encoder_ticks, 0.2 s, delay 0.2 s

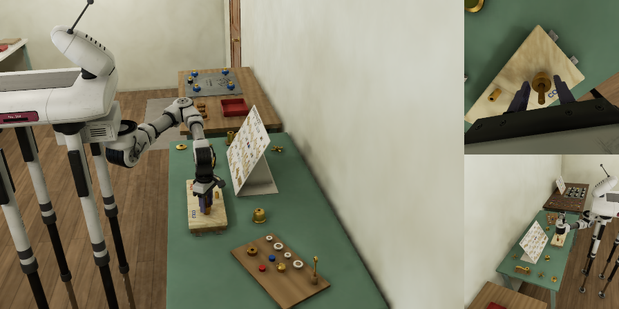R joints -53 98 93 140 87 82 127, 536 -91 81, 0 0 -100, -55 -83 0, 48. Torso joints 673. Base. Camera 474 -1448 1027, 11 88 -47, 99 -14 -3
1446,3165,3103,3645,3034,2982,3488,48,673,0,0,2048

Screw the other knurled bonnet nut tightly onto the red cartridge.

1483,3215,2985,3604,2912,3026,3390,52,674,0,0,2048
